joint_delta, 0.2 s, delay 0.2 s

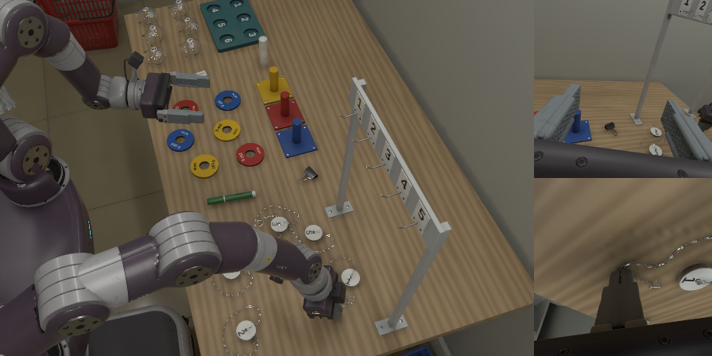R joints -9 60 13 72 -33 20 63, 613 -146 822, 33 -14 -93, 41 91 0, 1. L joints 47 -14 73 106 -65 -80 -166, 423 289 1075, 96 -28 -7, -28 -96 1, 94. Torso joints 714. Camera 421 -480 1875, 10 55 -83, 98 -22 -3

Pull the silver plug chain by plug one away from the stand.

R484452512583607511462499 L500500500500500501500500
